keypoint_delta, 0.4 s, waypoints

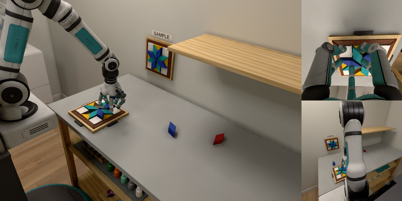R -178 646 985, -4 100 9, -99 -5 16, 54, tips 0 -35 147, 33 -11 146, 21 28 147, -21 28 147, -33 -11 147. Base. Camera 722, 2 52 85, 100 -4 0

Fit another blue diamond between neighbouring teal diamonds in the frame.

R641499453498500481512503500t500500500i500500500m500500500r500500500l500500500 B500500500
